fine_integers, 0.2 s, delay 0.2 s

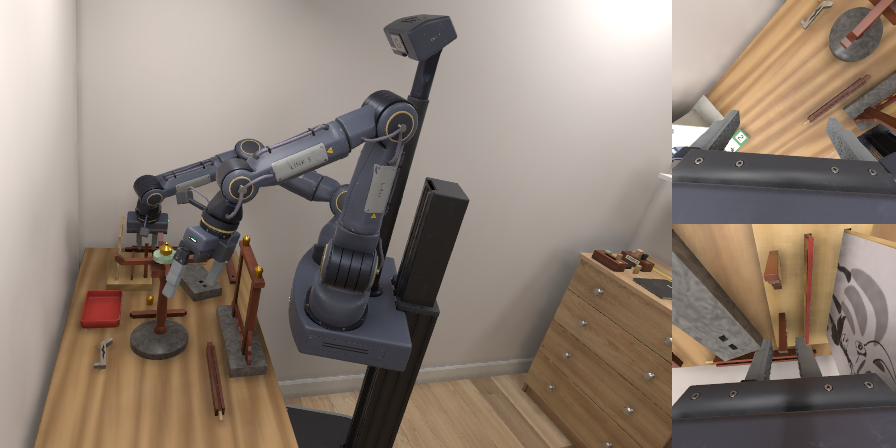R 647 -149 91, 12 -31 -94, 94 35 0, 28. L 365 362 316, 25 13 -96, -41 -88 -22, 110. Base. Camera 169 1124 817, -6 -92 -39, -98 -2 20
64693,-14878,9070,16243,23408,-2771,2846,36507,36209,31634,-28663,6687,-3154,11000,0,0,0

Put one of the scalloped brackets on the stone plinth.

64722,-15019,7576,16242,23398,-2755,2846,36516,36212,31628,-28655,6685,-3165,11000,-11,4,0
